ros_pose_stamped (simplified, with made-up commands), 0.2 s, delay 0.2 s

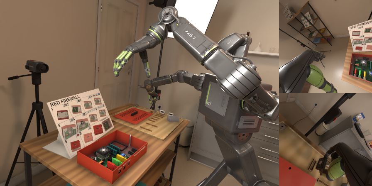R 194 -685 91, -12 13 -99, -70 -71 -1, 20, tips 15 24 124, 17 72 125, 6 44 63, -10 41 57, -22 42 51. L 578 120 478, 0 0 -100, -100 0 0, 96, tips 15 12 123, 21 -106 124, 4 -106 125, -13 -107 122, -28 -104 102. Base. Camera 708 723 568, -25 -93 -25, -97 23 11
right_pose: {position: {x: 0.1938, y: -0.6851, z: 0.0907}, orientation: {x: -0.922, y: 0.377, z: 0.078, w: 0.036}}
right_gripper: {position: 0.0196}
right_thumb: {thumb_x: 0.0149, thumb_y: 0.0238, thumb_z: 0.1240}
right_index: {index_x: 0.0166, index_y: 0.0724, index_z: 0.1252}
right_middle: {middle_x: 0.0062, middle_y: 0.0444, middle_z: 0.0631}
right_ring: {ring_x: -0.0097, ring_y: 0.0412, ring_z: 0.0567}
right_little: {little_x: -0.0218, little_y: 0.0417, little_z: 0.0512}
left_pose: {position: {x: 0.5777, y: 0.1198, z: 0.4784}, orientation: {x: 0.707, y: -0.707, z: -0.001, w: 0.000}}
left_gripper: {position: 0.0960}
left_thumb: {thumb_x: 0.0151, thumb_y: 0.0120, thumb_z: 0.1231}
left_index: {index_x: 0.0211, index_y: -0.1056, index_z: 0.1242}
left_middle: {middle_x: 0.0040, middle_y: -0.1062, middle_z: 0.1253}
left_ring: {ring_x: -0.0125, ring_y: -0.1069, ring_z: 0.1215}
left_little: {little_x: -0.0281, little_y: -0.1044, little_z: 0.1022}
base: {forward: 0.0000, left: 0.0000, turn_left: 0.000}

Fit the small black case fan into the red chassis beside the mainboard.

right_pose: {position: {x: 0.1950, y: -0.6844, z: 0.1029}, orientation: {x: -0.924, y: 0.373, z: 0.079, w: 0.036}}
right_gripper: {position: 0.0043}
right_thumb: {thumb_x: 0.0179, thumb_y: 0.0498, thumb_z: 0.1160}
right_index: {index_x: 0.0184, index_y: 0.0450, index_z: 0.1158}
right_middle: {middle_x: 0.0062, middle_y: 0.0446, middle_z: 0.0627}
right_ring: {ring_x: -0.0107, ring_y: 0.0432, ring_z: 0.0557}
right_little: {little_x: -0.0216, little_y: 0.0419, little_z: 0.0506}
left_pose: {position: {x: 0.5780, y: 0.1195, z: 0.4784}, orientation: {x: 0.707, y: -0.707, z: -0.001, w: 0.000}}
base: {forward: 0.0000, left: 0.0001, turn_left: 0.000}
